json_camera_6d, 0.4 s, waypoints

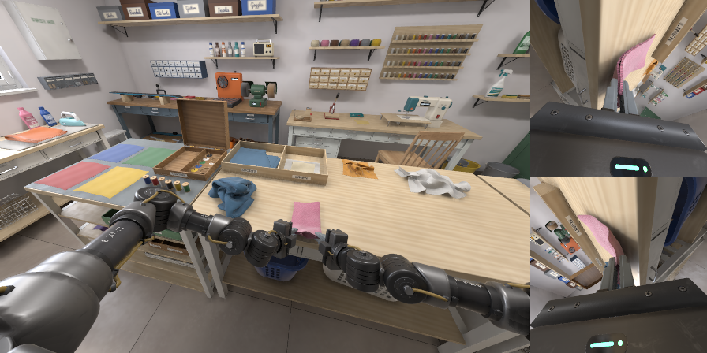R 194 219 640, -23 -6 97, -13 99 3, 6. L 108 207 657, 57 5 82, 12 -99 -3, 6. Base. Camera 1451, 0 -82 -57
{"right": {"position": [0.194, 0.219, 0.640], "rotation": [0.965, 0.117, 0.235, -0.127, 0.991, 0.031], "gripper": 0.006}, "left": {"position": [0.108, 0.207, 0.657], "rotation": [-0.811, -0.116, 0.574, 0.122, -0.992, -0.027], "gripper": 0.006}, "base": [0.000, 0.000, 0.000]}

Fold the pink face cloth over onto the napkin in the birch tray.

{"right": {"position": [0.198, 0.156, 0.627], "rotation": [0.956, 0.184, 0.229, -0.154, 0.978, -0.142], "gripper": 0.007}, "left": {"position": [0.109, 0.144, 0.643], "rotation": [-0.821, -0.048, 0.569, 0.155, -0.978, 0.141], "gripper": 0.007}, "base": [0.000, 0.000, 0.000]}
